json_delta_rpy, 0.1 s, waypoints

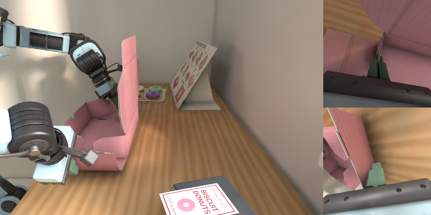R 512 -248 31, 3 60 -80, -4 -80 -60, 0. L 582 116 48, 51 0 -86, 1 -100 0, 2. Base. Camera 714 -726 368, 2 94 -35, 100 -2 0

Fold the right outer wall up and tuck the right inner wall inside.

{"right": {"position": {"x": 1.3, "y": 16.8, "z": 22.3}, "rotation": {"roll": 0.5, "pitch": 0.1, "yaw": 0.5}}, "left": {"position": {"x": -0.5, "y": -1.6, "z": -7.8}, "rotation": {"roll": -0.1, "pitch": 1.7, "yaw": -0.6}, "grip": 0.00}, "base": {"forward": 0.1, "left": -0.4, "turn_left": 0.0}}
